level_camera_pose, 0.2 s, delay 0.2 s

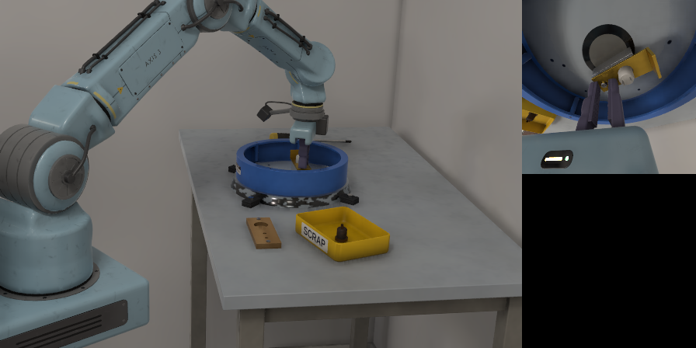R 107 545 1692, -1 100 0, 19 0 98, 13. Camera 609, 1 32 95, 100 -3 0
R527636673499600500519500598013

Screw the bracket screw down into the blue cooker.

R525636673499600499431499572013
